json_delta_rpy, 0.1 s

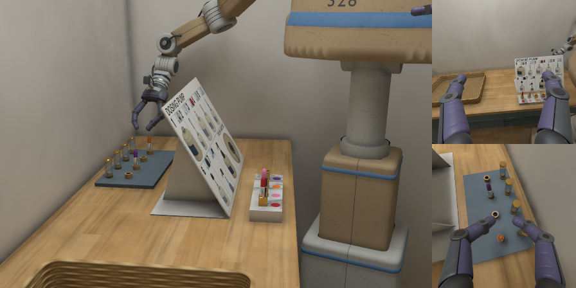R 67 -670 973, 70 3 -72, 4 -100 0, 28, tips 0 -22 146, 0 22 147. L 309 130 1329, 29 -95 -15, -96 -29 -3, 126, tips 0 75 146, 0 -74 147. Base. Camera 1201 169 1354, -85 -43 -30, -45 89 -1

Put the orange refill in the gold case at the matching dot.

{"right": {"position": {"x": -6.8, "y": 1.3, "z": -4.7}, "rotation": {"roll": 0.0, "pitch": 0.8, "yaw": -0.9}}, "left": {"position": {"x": -0.4, "y": 0.5, "z": 0.0}}}
